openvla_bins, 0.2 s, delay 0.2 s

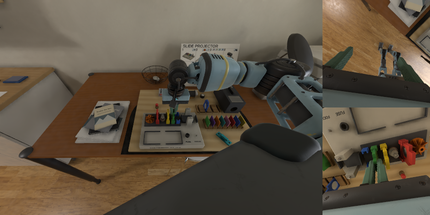R 60 19 531, 1 68 73, -100 2 -1, 7. L -396 37 128, 0 68 74, 91 -30 28, 110. Base. Head -24 47. Camera 520, 0 -68 -73

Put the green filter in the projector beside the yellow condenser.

128 128 128 128 128 128 51 128 128 128 128 128 128 255 128 128 128 128 128
